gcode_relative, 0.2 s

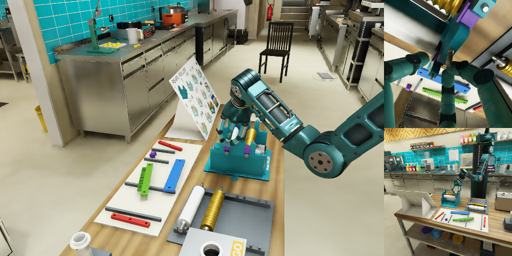R 343 -412 138, 22 -9 -97, 41 91 0, 17, tips 0 -37 152, 6 3 153, -5 3 153. Base. Camera 556 345 603, -11 -88 -47, -99 14 -3

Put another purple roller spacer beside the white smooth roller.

G91 G1 X6.7 Y4.7 Z27.1 A1.7 B-4.0 C-5.5 S23.5
